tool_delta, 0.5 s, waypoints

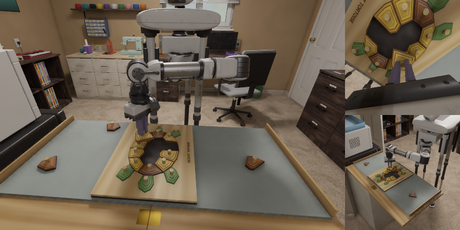R -108 355 522, 0 100 0, -57 -1 -82, 13. Base. Camera 449, 0 48 88, 100 -1 0

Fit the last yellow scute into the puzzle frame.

R584445505500499552488 B500500500
